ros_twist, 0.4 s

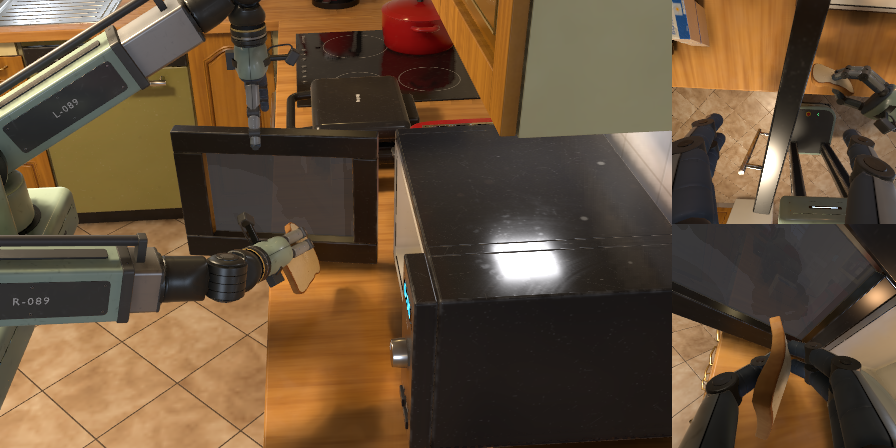R 551 177 124, 40 84 -37, 81 -14 58, 5, tips 0 -10 145, 12 11 146, -12 11 146. L 495 304 306, 0 0 -100, 0 -100 0, 126, tips 0 75 145, 12 -74 147, -12 -74 147. Camera 591 -953 904, 3 84 -55, 100 -5 -3

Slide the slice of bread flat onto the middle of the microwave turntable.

right_twist: {linear: {x: 0.138, y: -0.064, z: 0.019}, angular: {x: -0.17, y: 0.00, z: -0.60}}
right_gripper: {position: 0.003}
right_thumb: {thumb_x: 0.000, thumb_y: 0.000, thumb_z: 0.000}
right_index: {index_x: 0.000, index_y: 0.000, index_z: 0.000}
right_middle: {middle_x: 0.000, middle_y: 0.000, middle_z: 0.000}
left_twist: {linear: {x: 0.000, y: 0.000, z: 0.000}, angular: {x: 0.00, y: 0.00, z: 0.00}}
left_gripper: {position: 0.126}
left_thumb: {thumb_x: 0.000, thumb_y: 0.000, thumb_z: 0.000}
left_index: {index_x: 0.000, index_y: 0.000, index_z: 0.000}
left_middle: {middle_x: 0.000, middle_y: 0.000, middle_z: 0.000}
